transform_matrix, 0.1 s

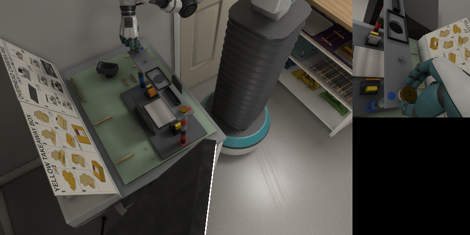R 583 -311 1109, -1 -1 -100, 72 70 -1, 31, tips 15 24 124, 24 70 125, 6 70 125, -10 40 63, -21 39 57. Base. Camera 1110 427 1948, -38 -36 -85, -68 74 -1
matrix: -0.697 0.717 -0.007 0.583 0.717 0.697 -0.008 -0.311 -0.001 -0.011 -1.000 1.109; gripper: 0.031; thumb: 0.015 0.024 0.124; index: 0.024 0.070 0.125; middle: 0.006 0.070 0.125; ring: -0.010 0.040 0.063; little: -0.021 0.039 0.057
base: 0.000 0.000 0.000

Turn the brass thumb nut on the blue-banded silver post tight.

matrix: -0.843 0.538 0.000 0.583 0.538 0.843 0.005 -0.311 0.003 0.004 -1.000 1.110; gripper: 0.024; thumb: 0.015 0.027 0.124; index: 0.024 0.066 0.125; middle: 0.006 0.066 0.125; ring: -0.010 0.040 0.066; little: -0.021 0.039 0.059
